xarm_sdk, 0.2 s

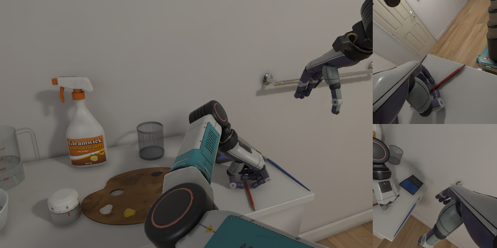R 566 -117 223, 0 0 -100, 100 0 0, 93, tips 15 -10 122, 21 103 119, 4 105 123, -13 105 119, -28 101 98. L 585 42 -4, 0 0 -100, 38 92 0, 4, tips 17 -30 104, 18 -64 104, 7 -36 87, -8 -31 78, -19 -32 71. Camera 98 396 435, 86 -33 -40, -36 -93 -1
right.set_servo_cartesian([565.6, -117.2, 223.0, -180.0, 0.0, 90.0])
right.set_gripper_position(850)
right.move_thumb(14.8, -9.7, 122.0)
right.move_index(21.3, 103.4, 119.1)
right.move_middle(3.9, 105.1, 122.9)
right.move_ring(-12.6, 105.4, 119.5)
right.move_little(-28.4, 101.5, 98.4)
left.set_servo_cartesian([584.6, 42.0, -4.2, -179.9, 0.2, 157.5])
left.set_gripper_position(40)
left.move_thumb(17.5, -30.5, 104.1)
left.move_index(18.4, -63.5, 103.9)
left.move_middle(6.6, -36.2, 87.0)
left.move_ring(-8.5, -31.2, 78.4)
left.move_little(-18.6, -31.9, 70.6)

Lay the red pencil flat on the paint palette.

right.set_servo_cartesian([565.9, -117.0, 222.9, -180.0, 0.0, 90.0])
left.set_servo_cartesian([585.0, 43.1, -7.6, -180.1, 0.1, 157.5])
left.set_gripper_position(32)
left.move_thumb(17.5, -32.6, 104.0)
left.move_index(18.4, -62.6, 104.8)
left.move_ring(-8.6, -31.8, 78.4)
left.move_little(-17.4, -32.2, 70.7)
